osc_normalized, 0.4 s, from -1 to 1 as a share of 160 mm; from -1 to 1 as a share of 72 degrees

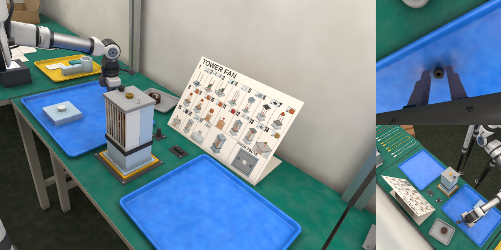R 742 185 25, 0 1 -100, -45 -89 -1, 28. Base. Camera 36 -550 607, 74 38 -56, 52 -84 13

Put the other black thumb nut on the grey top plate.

[0.002, -0.003, -0.026, 0.000, 0.000, 0.003, 0.48, 0.000, 0.000, 0.000]
